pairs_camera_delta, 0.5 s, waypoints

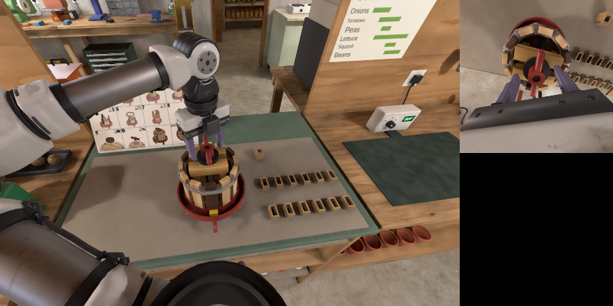R -59 -12 494, 0 70 71, 82 -41 41, 69. Base. Camera 1470, 0 -70 -72

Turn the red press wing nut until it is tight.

position x=+0 y=+0 z=+0 rotation rx=+0.3 ry=+0.0 rz=+0.0 grip=-13 | base forward=+0 left=+0 turn_left=+0.0
